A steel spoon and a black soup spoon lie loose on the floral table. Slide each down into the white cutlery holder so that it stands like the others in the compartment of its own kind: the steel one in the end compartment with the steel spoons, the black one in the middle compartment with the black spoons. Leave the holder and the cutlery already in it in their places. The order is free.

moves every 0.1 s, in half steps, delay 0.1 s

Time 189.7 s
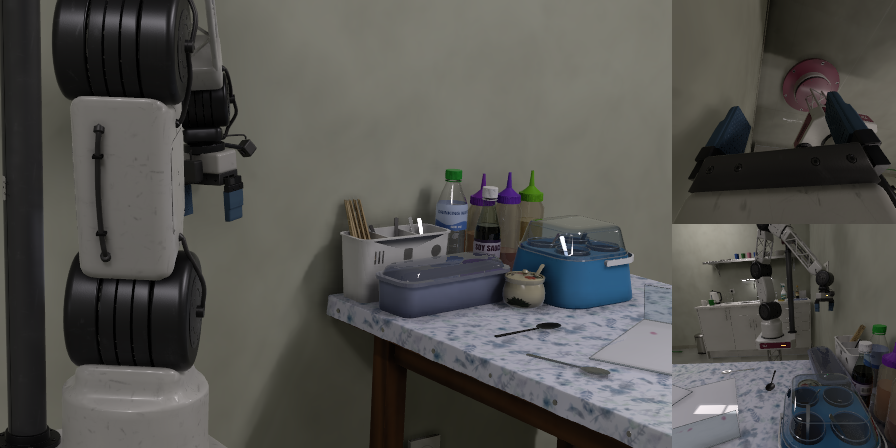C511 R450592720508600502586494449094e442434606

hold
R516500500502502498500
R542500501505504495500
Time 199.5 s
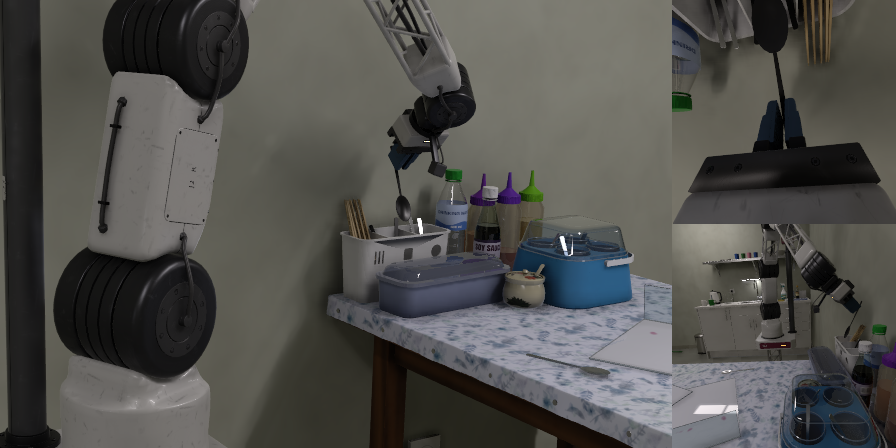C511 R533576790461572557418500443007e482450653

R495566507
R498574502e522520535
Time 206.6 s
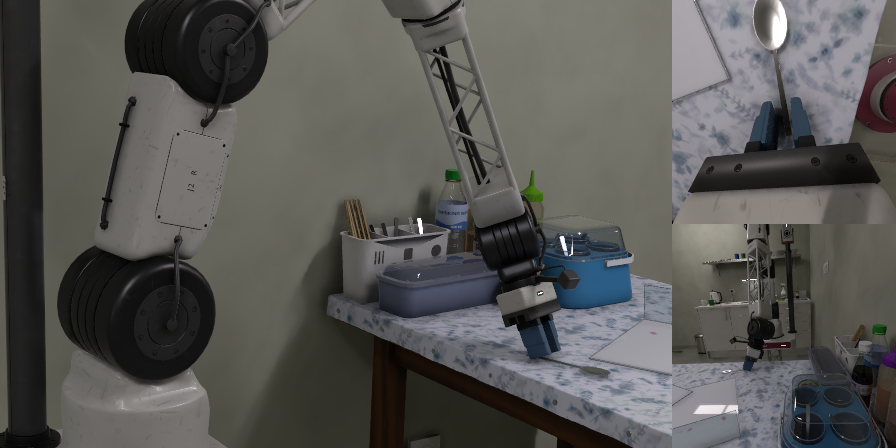C511 R591638688533590471434500425019e509462648

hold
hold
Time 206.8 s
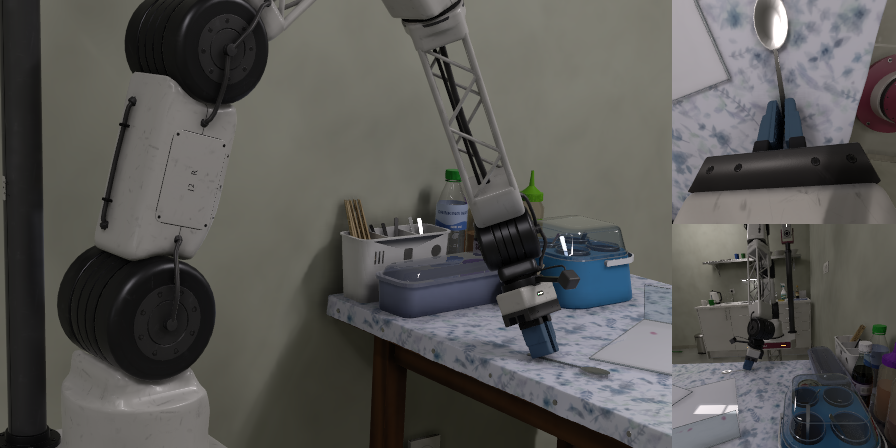C511 R592638688533590471434500425007e509462648

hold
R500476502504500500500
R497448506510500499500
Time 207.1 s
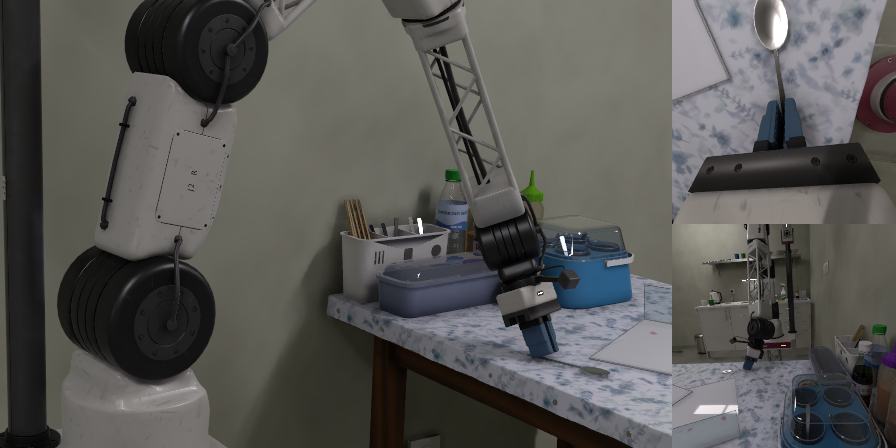C511 R592638688533590471434500425007e509462648

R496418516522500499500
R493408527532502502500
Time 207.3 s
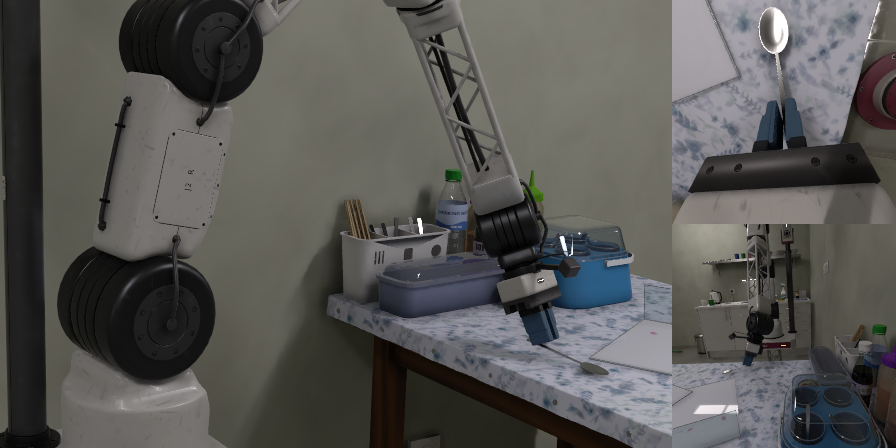C511 R591631689533591476434504425008e506459645

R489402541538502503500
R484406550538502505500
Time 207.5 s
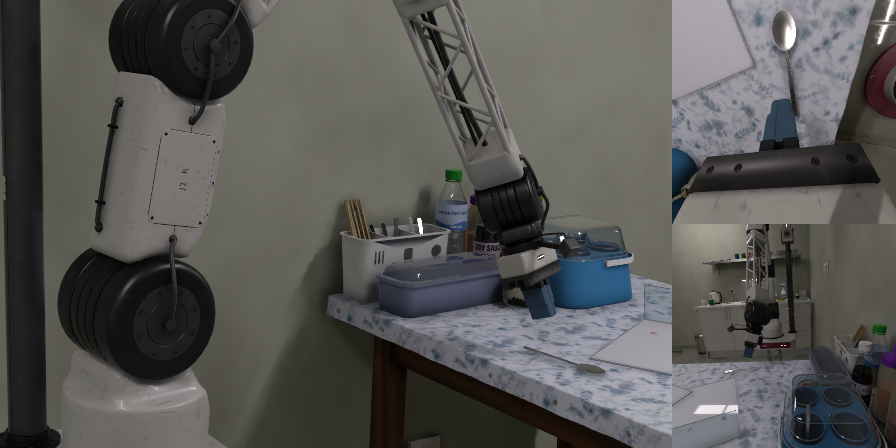C511 R591623691533593484433511426000e499453639

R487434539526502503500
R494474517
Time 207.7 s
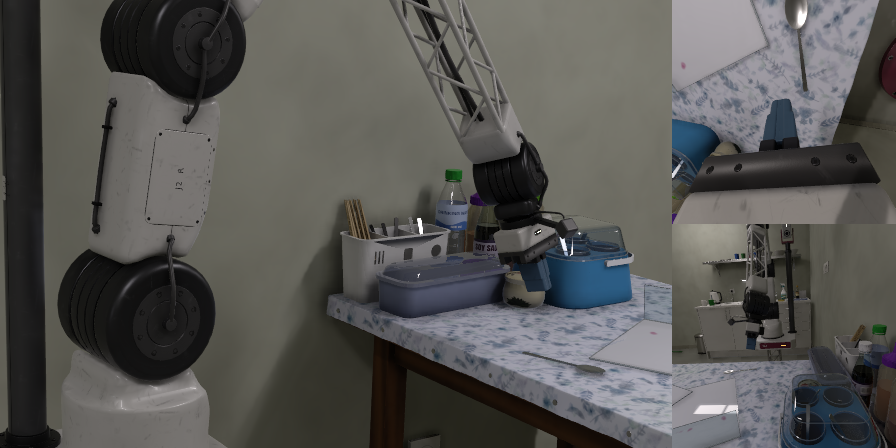C511 R588611698531595500432522430000e493448633

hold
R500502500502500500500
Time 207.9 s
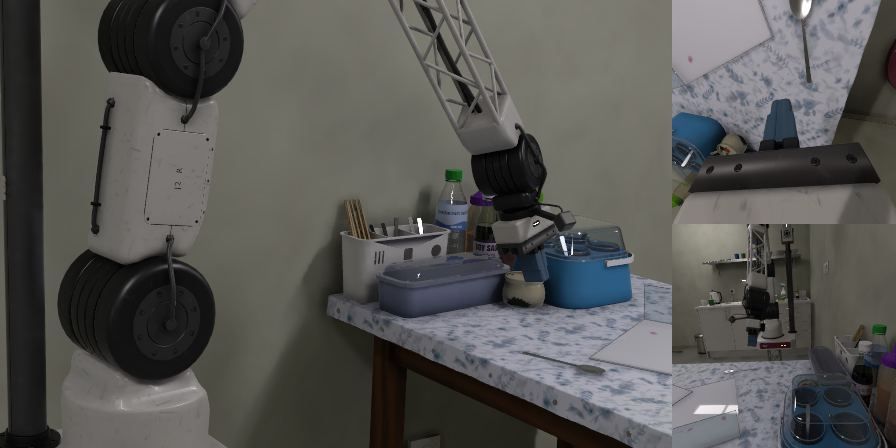C511 R588610699531595501432523430000e491446632

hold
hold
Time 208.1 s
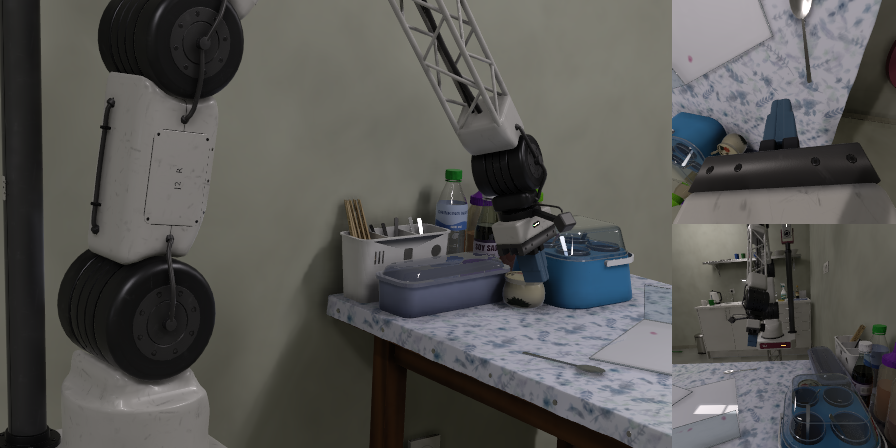C511 R588610699531595502432524431000e491446632

R503516490495498493530
R506536481489498489500
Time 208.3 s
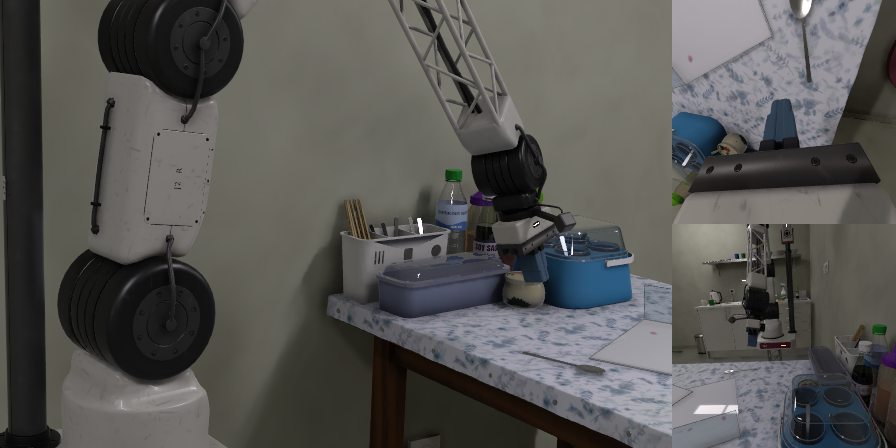C511 R588610699531595502432524431000e491446632

R509556475481498490500
R509564473475498493500
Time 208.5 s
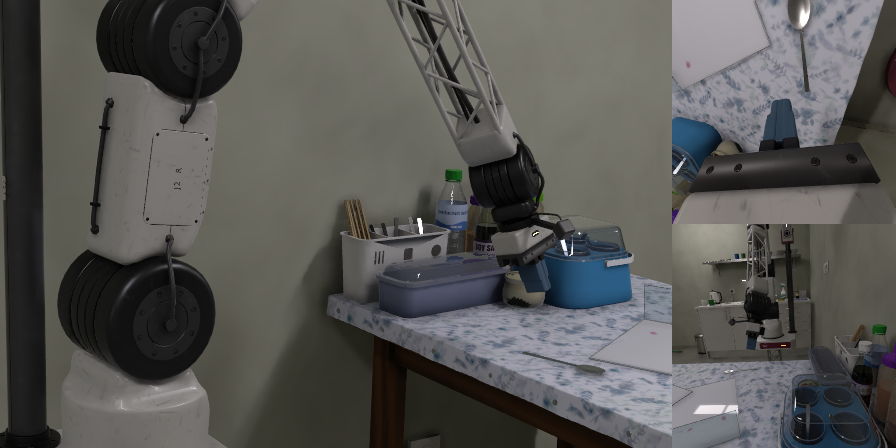C511 R589615696536593498434523429000e492448633

R505568474470500498500
R502566482469502502500
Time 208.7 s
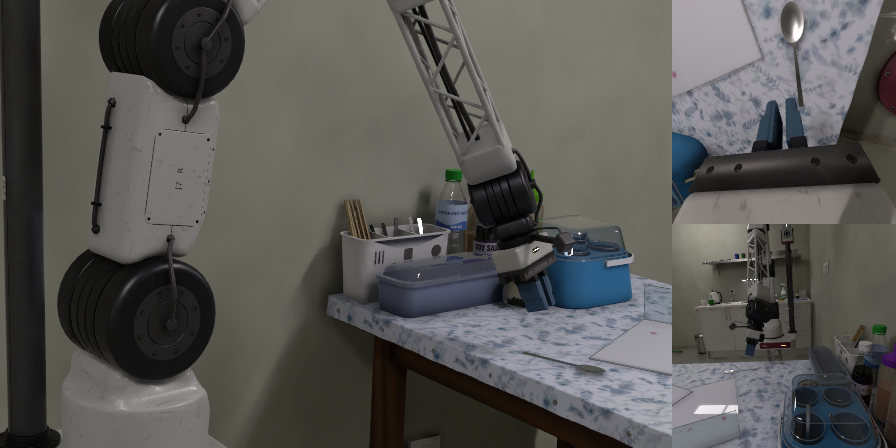C511 R590622693537592488435517426016e496451636

R499558488473504507500
R499550494479504509500
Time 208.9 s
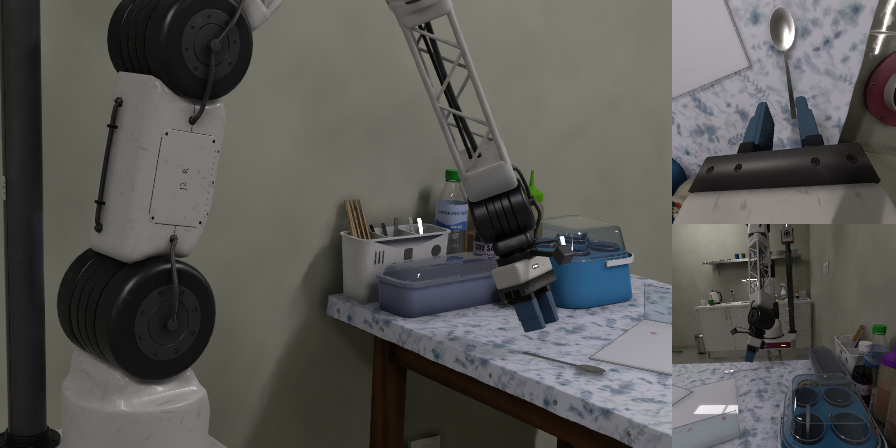C511 R590629691536591478434508425030e501456642

R500540496
R500534498496502501500
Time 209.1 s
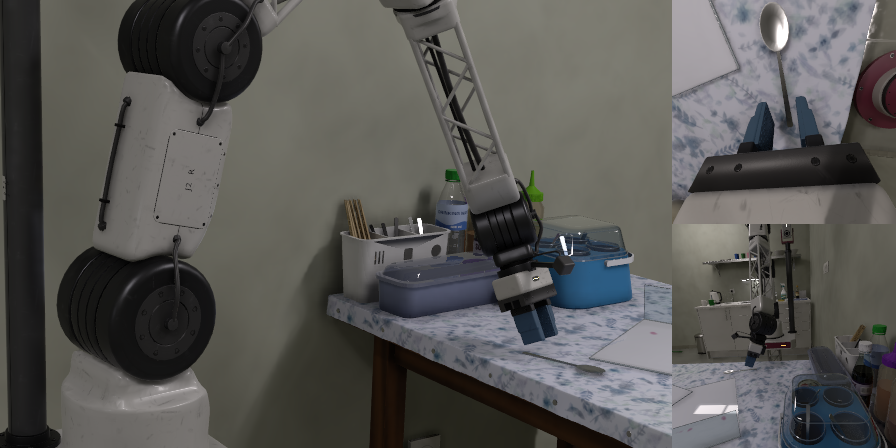C511 R590633691533590472433502426030e505460646

R500524500
R500516500
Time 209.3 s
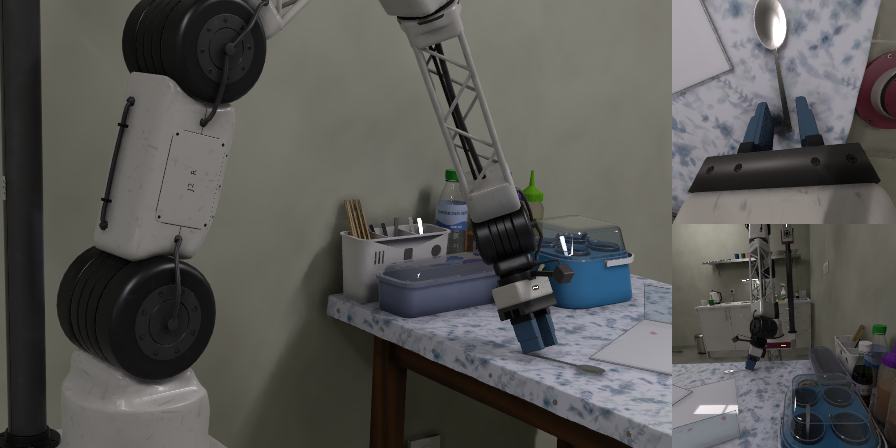C511 R590637691532590470432500426030e507462648

hold
R500504500
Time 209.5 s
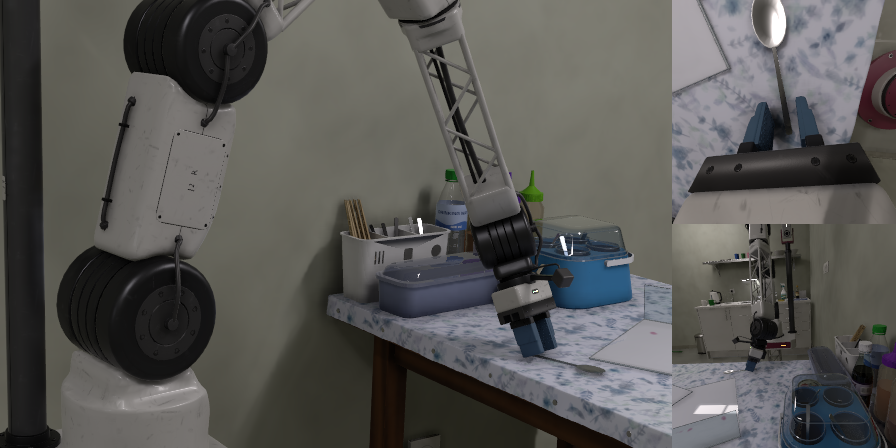C511 R590638691532590470432500426030e508463649

hold
hold
R500504500500500500470
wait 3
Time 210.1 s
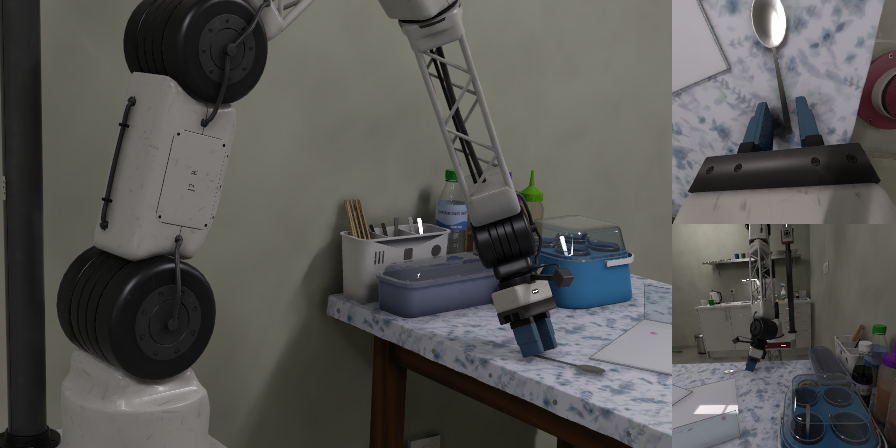C511 R590638691532590470432500426030e508463649

hold
hold
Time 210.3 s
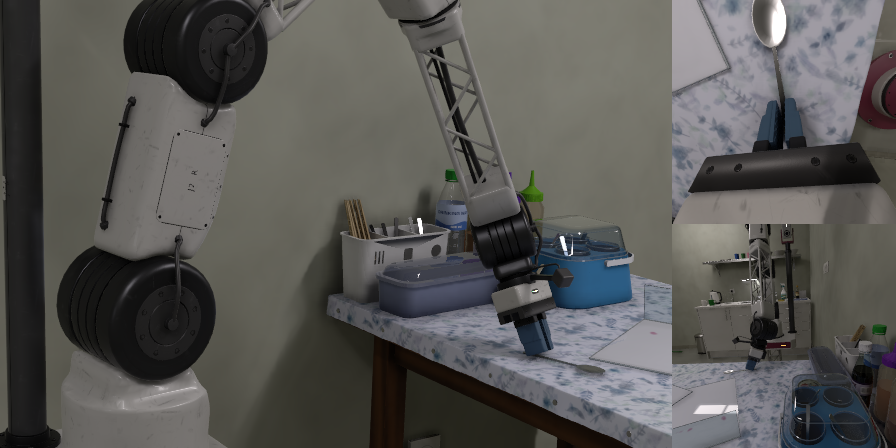C511 R590638691532590470432500426007e508463649

hold
hold
R500478502504500500500
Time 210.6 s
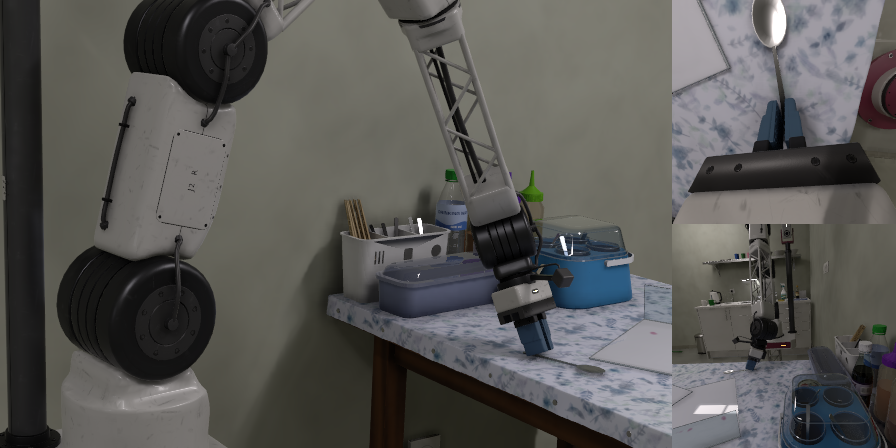C511 R590638691532590470432500427007e508463649

R499448506508500499500
R496420516520500498500
